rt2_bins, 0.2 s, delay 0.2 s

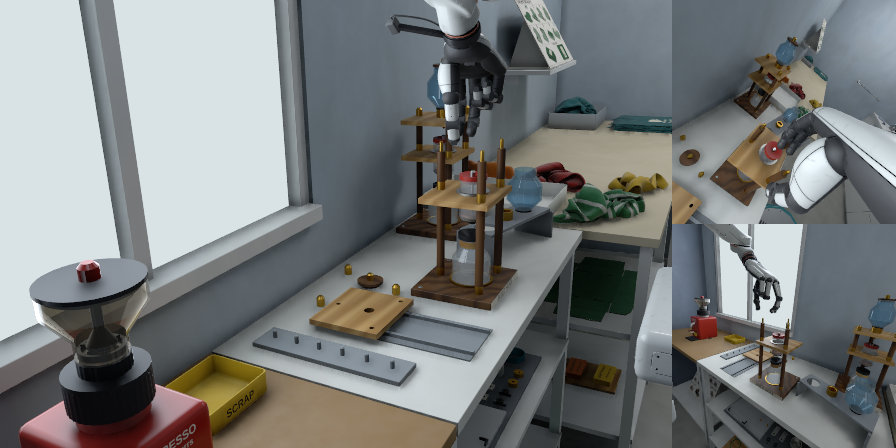R 554 -83 369, 0 0 -100, 9 -100 0, 64, tips 21 23 176, 34 108 178, 9 108 178, -14 57 89, -31 57 79. Base. Camera 121 1099 593, 50 -81 -31, -86 -51 -5

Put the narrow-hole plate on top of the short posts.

0 144 149 100 129 128 126 86 128 130 128 128 128 128 128 128 128 128 128 130 129 128 129 128 128 128
